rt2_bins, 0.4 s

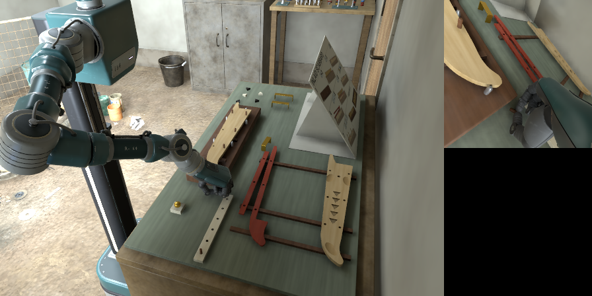R 473 -180 10, -1 0 -100, 89 46 -1, 0, tips 18 38 106, 19 54 108, 6 44 71, -10 40 62, -21 39 57. Base. Camera 747 -844 700, -29 76 -59, 94 32 -4

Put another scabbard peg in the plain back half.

0 128 128 136 128 128 128 255 128 128 128 128 128 128 128 128 125 128 129 125 128 128 126 128 128 128
